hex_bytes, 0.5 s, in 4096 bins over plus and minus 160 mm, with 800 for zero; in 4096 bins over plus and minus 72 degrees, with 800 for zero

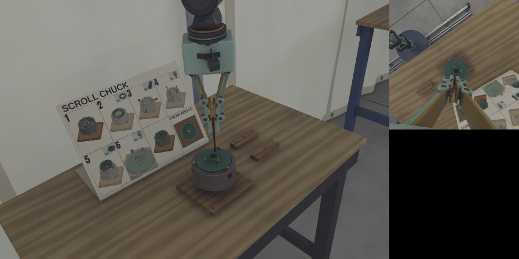R 7 522 803, 0 100 0, -100 0 1, 4. Camera 1597, -5 56 83, 100 8 0

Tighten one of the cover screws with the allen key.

7FC80580080380231DFFF
